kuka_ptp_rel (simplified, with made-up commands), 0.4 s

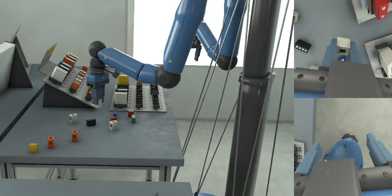R joints 31 -5 130 0 -113 4, 364 -383 143, 17 -10 -98, -57 -82 -2, 94. L joints 9 7 102 0 -108 -10, 471 281 62, 0 0 -100, -1 -100 0, 26. Torso joints 766. Base. Camera -440 1363 588, 49 -80 -34, -85 -53 4

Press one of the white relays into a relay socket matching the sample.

R: PTP_REL {A1 -0.30, A2 0.14, A3 -0.20, A4 -0.15, A5 0.01, A6 0.22}
L: PTP_REL {A1 -11.64, A2 -10.72, A3 16.94, A4 -0.03, A5 -4.39, A6 -1.49}
L: GRIP(0.0)
